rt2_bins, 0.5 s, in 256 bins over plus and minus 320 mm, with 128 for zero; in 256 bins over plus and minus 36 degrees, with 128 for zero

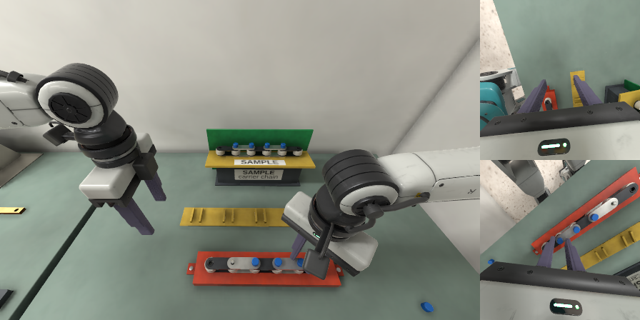R 303 -112 70, 0 0 -100, 63 78 0, 26. L 341 220 143, 0 0 -100, 99 11 0, 70. Base. Camera 153 9 489, 73 8 -68, 11 -99 0

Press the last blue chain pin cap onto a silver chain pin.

0 131 100 134 132 133 141 178 128 128 128 128 128 128 116 128 128 128
